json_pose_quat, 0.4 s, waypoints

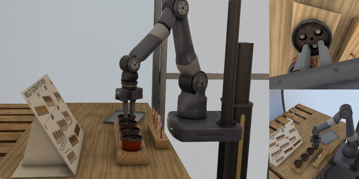R 387 181 86, 0 0 -100, -87 -49 -1, 20. Base. Camera 501 1541 447, -10 -98 -18, -100 10 2
{"arm": {"position": [0.387, 0.181, 0.086], "rotation": [0.002, -0.863, 0.506, -0.002], "gripper": 0.020}, "base": [0.000, 0.000, 0.000]}

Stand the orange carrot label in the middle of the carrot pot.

{"arm": {"position": [0.386, 0.182, 0.098]}}
